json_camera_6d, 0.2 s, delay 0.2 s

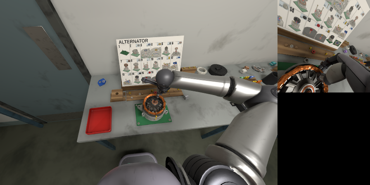R 116 14 575, -14 72 68, 52 -53 67, 11, tips 14 25 104, 20 48 105, 6 50 105, -8 36 47. Base. Head -6 54. Camera 618, 0 -58 -81
{"arm": {"position": [0.116, 0.014, 0.575], "rotation": [-0.842, -0.446, 0.305, 0.522, -0.528, 0.670], "gripper": 0.011, "thumb": [0.014, 0.025, 0.104], "index": [0.020, 0.048, 0.105], "middle": [0.006, 0.050, 0.105], "ring": [-0.008, 0.036, 0.047]}, "base": [0.000, 0.000, 0.000], "head": [-0.098, 0.949]}

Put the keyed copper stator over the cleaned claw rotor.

{"arm": {"position": [0.116, 0.017, 0.577], "rotation": [-0.842, -0.448, 0.301, 0.519, -0.518, 0.680], "gripper": 0.000, "thumb": [0.018, 0.059, 0.087], "index": [0.016, 0.029, 0.096], "middle": [0.004, 0.034, 0.097], "ring": [-0.008, 0.036, 0.047]}, "base": [0.000, 0.000, 0.000], "head": [-0.097, 0.948]}
